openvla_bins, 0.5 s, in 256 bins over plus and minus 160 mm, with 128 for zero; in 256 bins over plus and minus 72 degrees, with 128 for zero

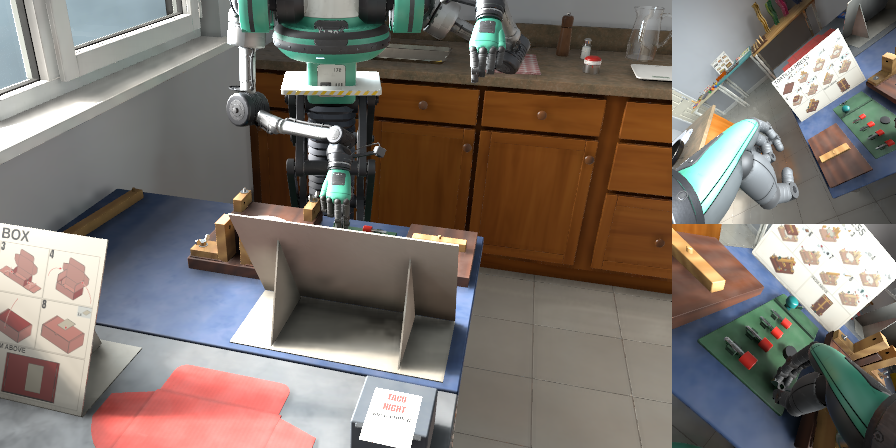R 17 -1 1653, 0 89 46, -10 46 -88, 7, tips 15 34 125, 24 54 125, 6 58 125, -10 41 58, -21 40 53. L 316 -322 1447, 0 89 46, 22 -45 86, 15, tips 18 -26 107, 17 -68 108, 6 -43 74, -10 -40 66, -21 -40 59. Base. Camera 1542, 0 -89 -46

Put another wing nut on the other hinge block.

129 61 93 128 128 128 0 127 127 128 128 129 128 128 128 128 127 130 126 127 130 127 128 128 128 128 128 128 40 128 128 128 128 128 128 128 128 128 128 128 128 128 128 128 128 128 128
